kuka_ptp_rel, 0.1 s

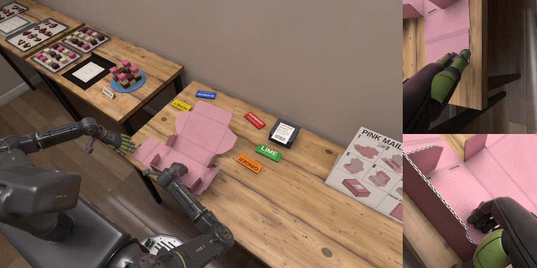R joints 41 16 -74 102 17 -77 58, 412 51 818, -7 3 -100, 94 34 -5, 67, tips 15 2 124, 20 85 124, 3 83 123, -13 82 121, -28 84 109. L joints 8 78 -26 111 71 -61 -33, 362 417 859, -7 43 -90, -54 74 39, 29, tips 56 -104 74, 27 -143 96, 4 -154 101, -17 -145 97, -40 -123 85. Torso joints 460. Base. Camera 97 -395 1842, 47 38 -80, 55 -83 -8

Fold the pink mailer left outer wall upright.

R: GRIP(68.7)
L: PTP_REL {A1 -1.36, A2 0.06, A3 -0.56, A4 0.51, A5 -5.60, A6 1.83, A7 2.98}
